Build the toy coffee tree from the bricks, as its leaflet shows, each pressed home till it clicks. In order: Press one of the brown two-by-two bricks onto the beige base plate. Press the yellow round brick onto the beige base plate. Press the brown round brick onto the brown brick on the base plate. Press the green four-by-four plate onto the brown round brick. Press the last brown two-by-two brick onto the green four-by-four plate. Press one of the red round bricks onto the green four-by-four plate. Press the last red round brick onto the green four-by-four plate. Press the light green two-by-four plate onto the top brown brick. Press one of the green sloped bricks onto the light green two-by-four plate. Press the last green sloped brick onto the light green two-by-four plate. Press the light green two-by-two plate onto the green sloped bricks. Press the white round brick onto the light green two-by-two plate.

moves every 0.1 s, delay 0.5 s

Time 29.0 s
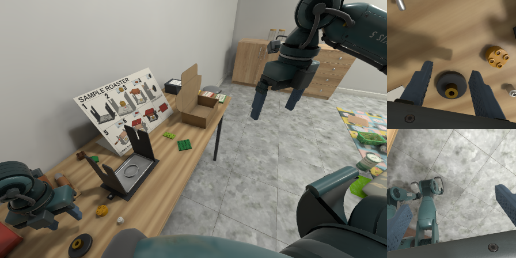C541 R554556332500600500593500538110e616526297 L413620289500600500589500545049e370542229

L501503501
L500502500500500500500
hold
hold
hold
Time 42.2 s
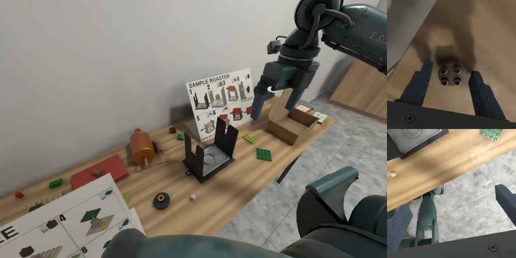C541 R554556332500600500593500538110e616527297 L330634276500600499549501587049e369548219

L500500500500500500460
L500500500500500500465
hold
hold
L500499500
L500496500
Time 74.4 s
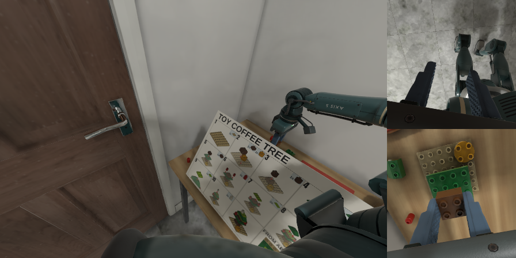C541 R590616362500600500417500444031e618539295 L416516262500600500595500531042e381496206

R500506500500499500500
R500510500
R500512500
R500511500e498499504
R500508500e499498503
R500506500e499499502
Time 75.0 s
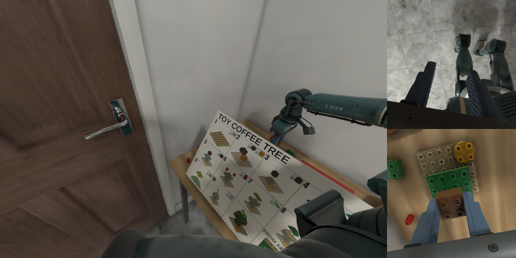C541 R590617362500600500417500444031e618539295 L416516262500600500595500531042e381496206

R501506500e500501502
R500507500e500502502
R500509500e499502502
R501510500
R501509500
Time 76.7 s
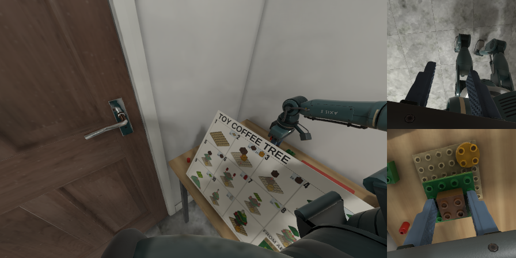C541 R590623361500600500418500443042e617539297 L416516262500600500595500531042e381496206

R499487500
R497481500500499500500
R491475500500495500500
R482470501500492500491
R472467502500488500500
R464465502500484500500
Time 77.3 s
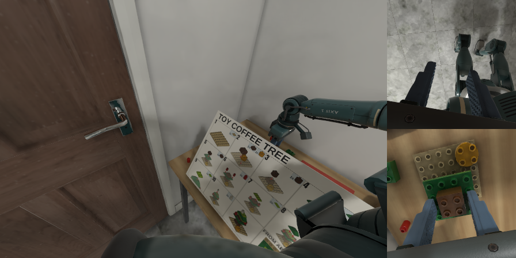C541 R590622362500600500418500443042e617539297 L416516262500600500595500531042e381496206

R460463502499481500500
R458463502499481500500
R458463501500481500500
R458463501500481500500
R458463500500482500500e481481518
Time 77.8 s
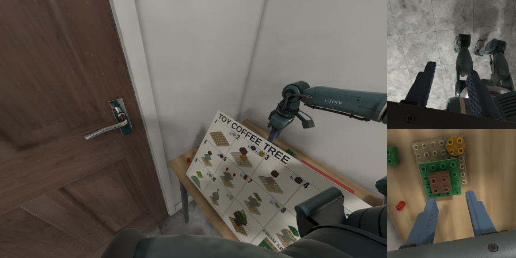C541 R583608362500600500424500435033e617538296 L416516262500600500595500531042e381496206

R459463499500483500500
R458461498500483500500
R459462497499483500500
R458462497500484499500
R459464497500486498500
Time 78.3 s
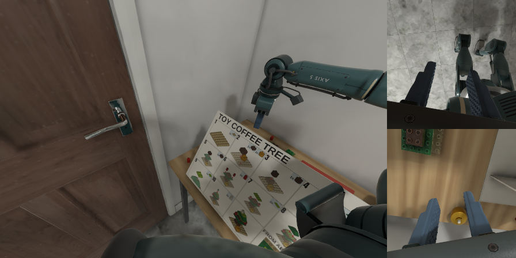C541 R561588363500600500451500413033e610532305 L416516262500600500595500531042e381496206

R458465497500489496500
R457465497500491494500
R457465497500492492500
R458468497500493491500e449470508
R460475496500494492500e451470503
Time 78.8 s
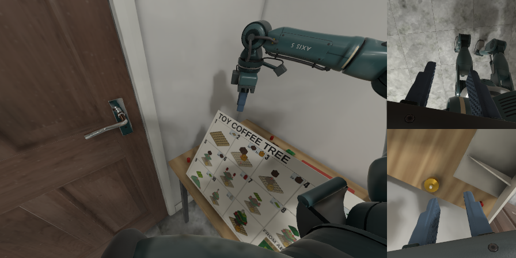C541 R540568362501600500480500402033e598521315 L416515262500600500595500531042e381496206

R466487496500495493500e458476499
R474506497500496495500e470487499
R481525498500497497500e483501503
R487541497499498499500e493512507
R491552497499498500500e498518509
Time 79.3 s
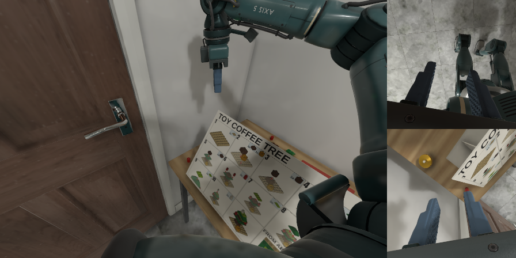C541 R517550360513599501497501400033e575509322 L416515262500600500595500531042e381496206

R493555496e499520509
R493556496e498524510
R493555496500499500500e497527510
R493555497
R493556496
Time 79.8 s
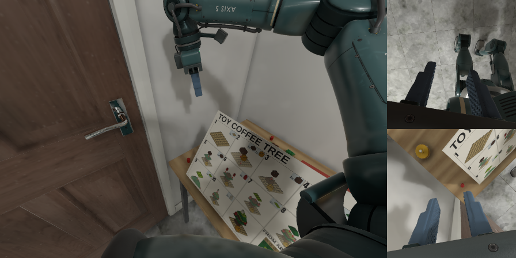C541 R504557358521598501504501400033e560505323 L416516262500600500595500531042e381496206

R493556496500499501500
R493555496
R493554497500499500500
R494548497
R495540498501499500500
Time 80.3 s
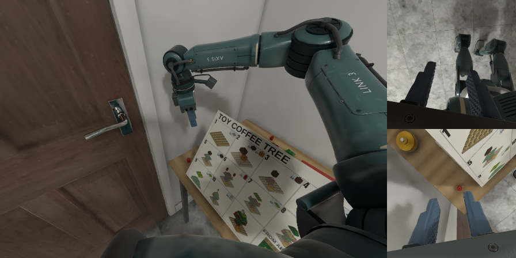C541 R501585356521598501506500400033e558517328 L416516262500600500595500531042e381496206

R497529499
R498520499e495508500
R499510499e497503500
R499504500e498501500
hold
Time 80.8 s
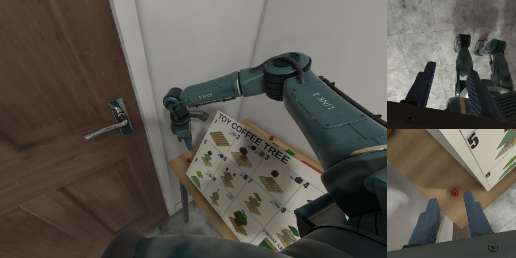C541 R497614354521598501507499400033e552532331 L416516262500600500595500531042e381496206

R501501500
hold
hold
R499507500
R498514500499500500500
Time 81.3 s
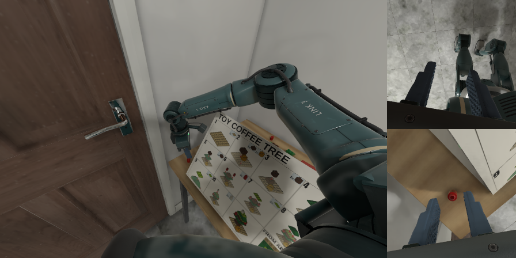C541 R496623353521598502508500400033e549536332 L416516262500600500595500531042e381496206

R497521500
R498523500
R499520499
R500513500
R500506500
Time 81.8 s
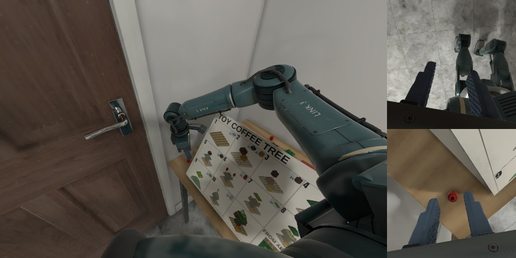C541 R496626353521598502508500400033e549537332 L416516262500600500595500531042e381496206

hold
hold
R500500500500500500467
hold
hold
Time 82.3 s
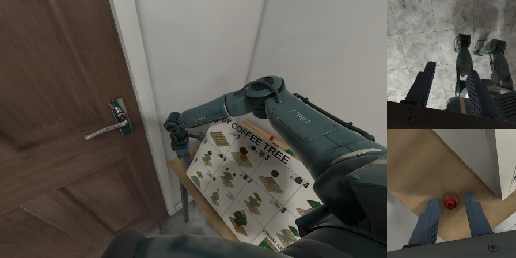C541 R495635353521598501508499400033e546543331 L416516262500600500595500531042e381496206

hold
hold
hold
hold
R500497500
R500494500
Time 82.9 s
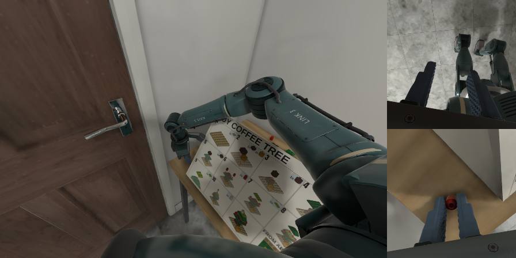C541 R495635353521598501508499400015e546544331 L416516262500600500595500531042e381496206

R500489500
R501483500
R502474501
R504466501
R507458501
R509452502500501500500e516471498
R509448502e517469496
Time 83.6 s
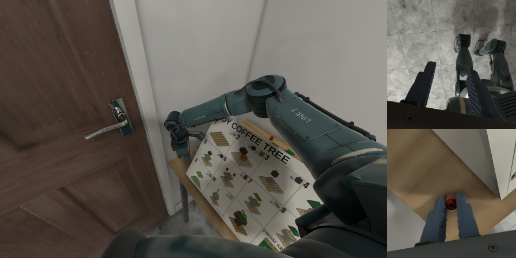C541 R495633353521598501508499400014e547542331 L416516262500600500595500531042e381496206

R510446502
R511446502
R511447503500501500500
R510447502
R510447503
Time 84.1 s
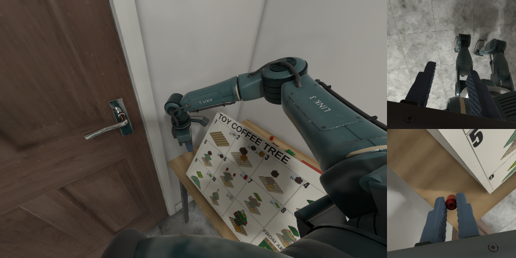C541 R498614354520598501507500400014e553531331 L416516262500600500595500531042e381496206

R513450503500501500500
R516453504500501501500e515480490
R523463506500501504500e524485489
R531473508499502506500
R540484511499503508500
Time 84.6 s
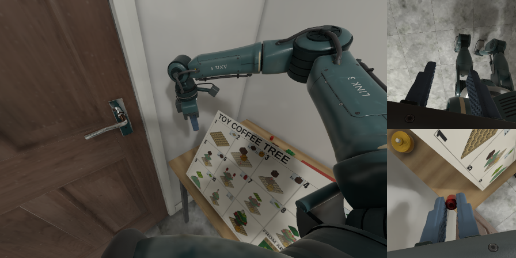C541 R504585355520598502506500400014e562518328 L416516262500600500595500531042e381496206

R545493512500503509500
R548502511500503507500
R546511508499504503500
R543523505498504497500
R542532502498504492500
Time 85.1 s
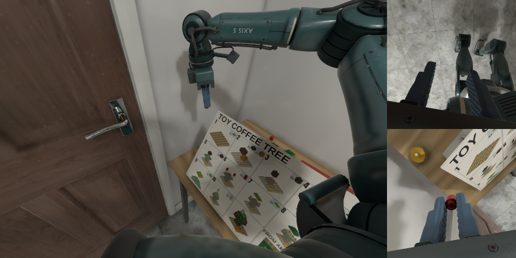C541 R514564358515599501504500400014e573510323 L416516262500600500595500531042e381496206

R542537501498504490500e514511494
R540538500499504490500
R539539500500504492500
R538540500500504495500
R538539500500504497500
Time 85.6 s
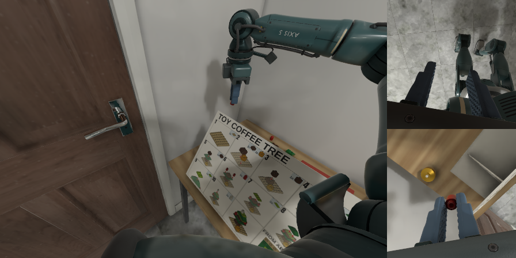C541 R538566363507600499498499400014e593517316 L416516262500600500595500531042e381497206

R538540500501504499500
R537539501501504500500
R536539500501504500500
R530534500501504500500
R524530500501503499500
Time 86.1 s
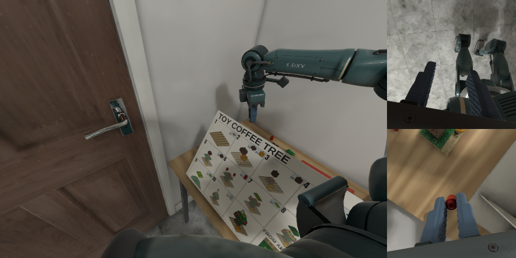C541 R559586363521598496490498400014e601524313 L416516262500600500595500531042e381496206

R515522501
R508515501
R503508500
R500504500
R499502500
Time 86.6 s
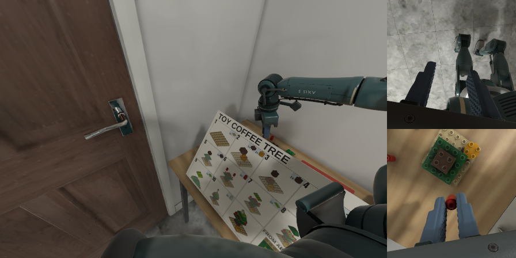C541 R577606363522598495483499401014e609533307 L416516262500600500595500531042e381496206

hold
hold
hold
R500503500
R500507500
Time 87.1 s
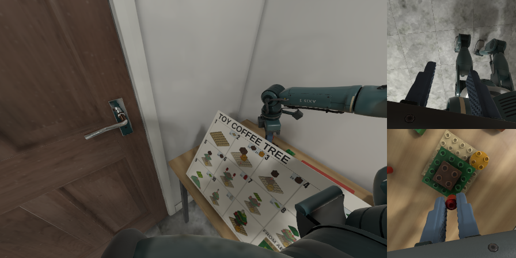C541 R582614363522597496482500402014e609535307 L416516262500600500595500531042e381496206

R500512501
R500514501
R500512500
R501508500
hold
R500501500
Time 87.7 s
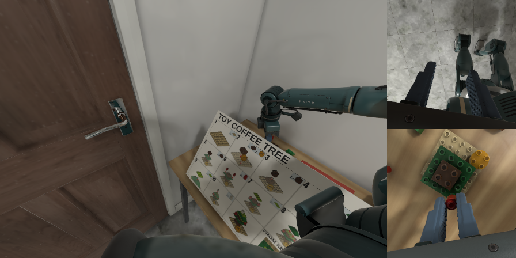C541 R582616363522597496482500402014e609535307 L416516262500600500595500531042e381496206

hold
hold
R500502500
R500504500
hold
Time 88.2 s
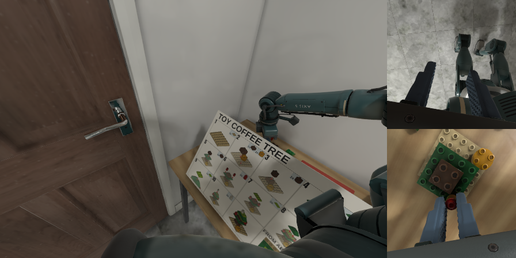C541 R582621363522597496482500402014e608536308 L416516262500600500595500531042e381496206

hold
R500502500
hold
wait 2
R500501500
R500500500
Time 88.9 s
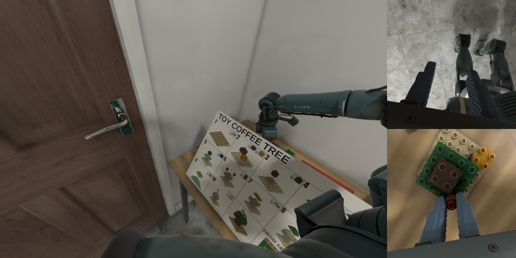C541 R582621363522597496482500402014e608537309 L416516262500600500595500531042e381496206

R500499500
R500498500
R500497500
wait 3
R500503500
R500507500
R500512500
R501515500
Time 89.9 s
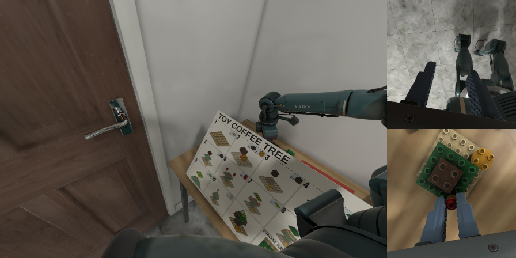C541 R582621363522597496482500402014e608536308 L416516262500600500595500531042e381496206

R502515500
R503513500
R503509499
hold
hold
R501505499
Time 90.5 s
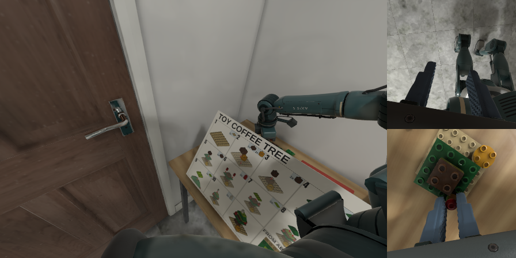C541 R581623364522597496482500402015e607537310 L416516262500600500595500531042e382496206

R501507499
hold
hold
hold
R501501499501500502500
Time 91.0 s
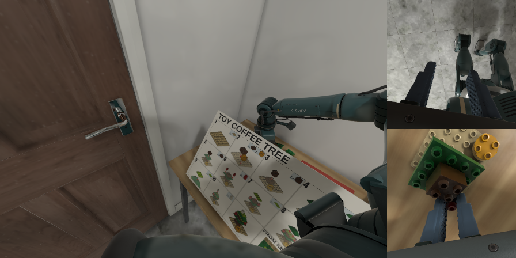C541 R582626364522597496482500402015e606538310 L416516262500600500595500531042e381496206

R501500499501500503500
R502499500501501505500
R502498500501501506500
R501497500501500507500
R501497500501500507500
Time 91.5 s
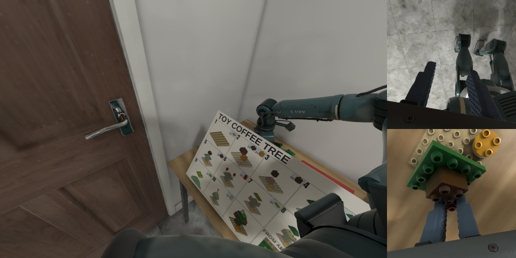C541 R582628363522597496482500402015e606538310 L416516262500600500595500531042e381496206

R500497500501500506500
R501497500501500506500
R501496500501500507500
R501496500501500507500
R500497500501500505500
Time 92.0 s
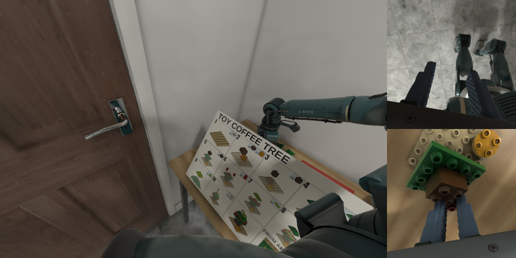C541 R582627363512599498481500402014e609539307 L416516262500600500595500531042e381496206

R501498500501500503500
hold
hold
hold
R500500500500500503500
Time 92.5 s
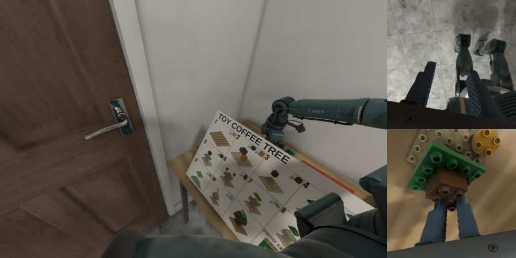C541 R583625363501600499481500402014e613539302 L416516262500600500595500531042e381496206

R500499500500500505500
R501498499500500508500
R501497499500501510500
R502497500500501511500
R501498500501500511500
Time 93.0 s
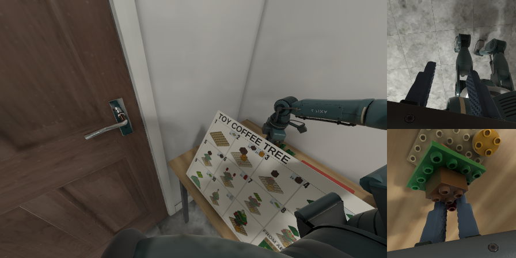C541 R583625363499600500481500402014e614539301 L416516262500600500595500531042e381496206

R501498500502500511500
R501497499502500511500
R502497500502500509500
R501499500501500507500
R501500500501500504500
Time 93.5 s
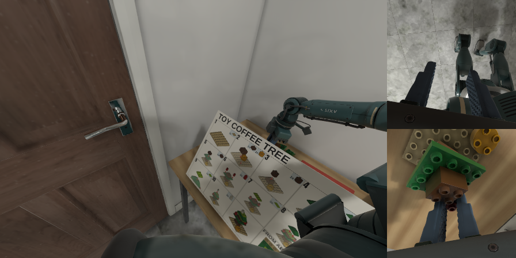C541 R583623363482598500481497402014e616540298 L416516262500600500595500531042e381496206

hold
hold
hold
R499500500500500500510
hold
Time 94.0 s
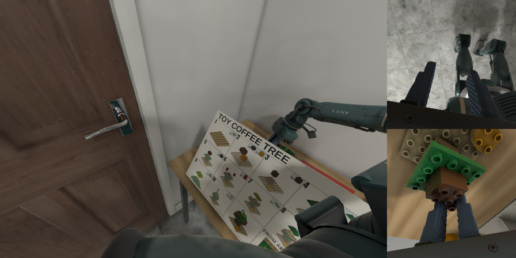C541 R584622363467594503481497402014e619541294 L416516262500600500595500531042e381496206

hold
R500500500
R500498500
R500493500
R501488500499500499500
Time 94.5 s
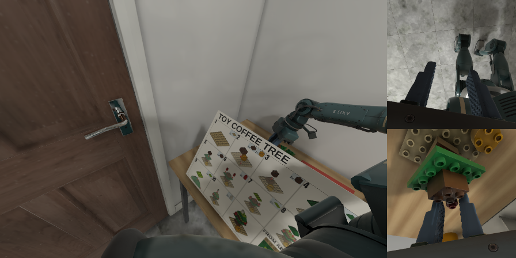C541 R584622363466594504481497402024e619541294 L416516262500600500595500531042e381496206

R502483499499500498500
R505483499499500494500
R509486498499500489500
R512492497498500485475
R515496496498500483500
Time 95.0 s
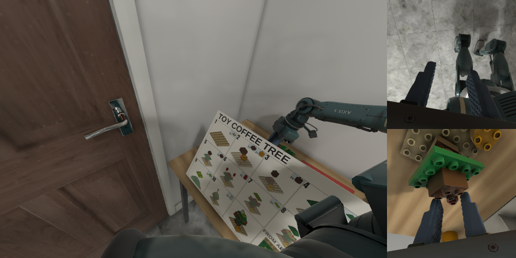C541 R584620363466594504481497402024e619541293 L416516262500600500595500531042e381496206

R515500497498500483500
R513503498499500486500
R508505498499500491500
R504505498
R501504500
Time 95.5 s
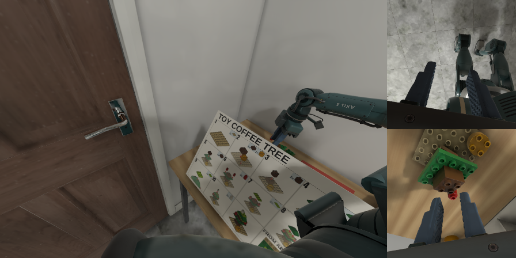C541 R588614362483599501481498402019e620540292 L416516262500600500595500531042e381496206

R500502500
hold
hold
hold
R498500500
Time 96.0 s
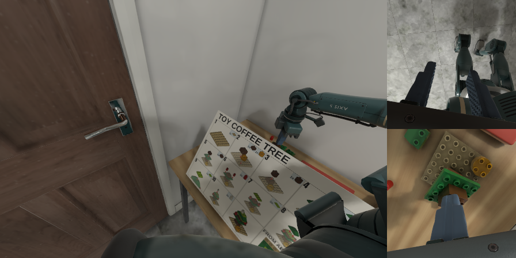C541 R593615361500600500481500402000e619540293 L416516262500600500595500531042e381496206

R496500501
R495501501
R496502500
R498503499
R501504499
R503504500
R504505499
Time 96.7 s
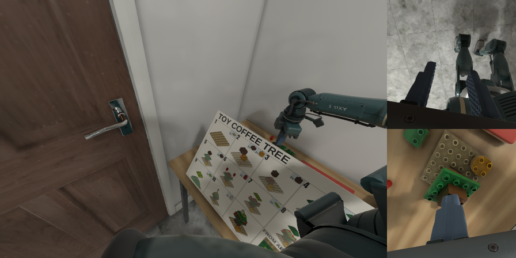C541 R592616361500600500481500402000e619540294 L416516262500600500595500531042e381496206

R505506499
R505506499
R505507499
R505507498
R504508498
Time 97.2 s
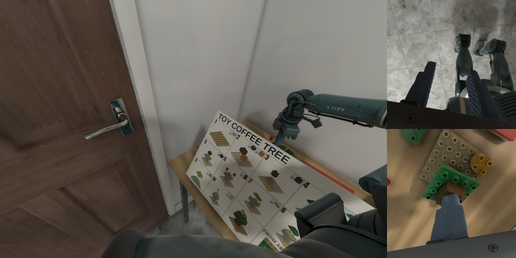C541 R591617361500600500481500402000e619540295 L416516262500600500595500531042e381496206

R504508499
R504508499
R503509499
R502509499
R502509499
